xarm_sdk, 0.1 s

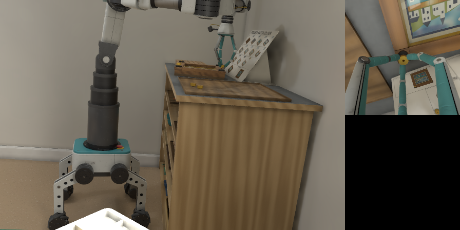R 577 -138 878, 0 0 -100, 88 47 0, 18, tips 0 -14 199, 14 9 199, -14 9 199. Base. Camera -66 -1784 1016, 23 94 -23, 97 -22 8
arm.set_servo_cartesian([577.0, -137.5, 878.4, 180.0, 0.2, 118.2])
arm.set_gripper_position(88)
arm.move_thumb(0.0, -13.5, 198.8)
arm.move_index(13.7, 9.4, 199.2)
arm.move_middle(-14.0, 8.5, 198.6)
base.move(0.0, 0.0, 0.0)

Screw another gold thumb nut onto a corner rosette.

arm.set_servo_cartesian([576.9, -136.9, 876.1, 179.9, 0.2, 118.2])
arm.set_gripper_position(16)
arm.move_thumb(1.0, -5.7, 196.6)
arm.move_index(-9.0, 0.0, 190.4)
arm.move_middle(5.1, 4.5, 192.3)
base.move(0.1, 0.1, 0.0)
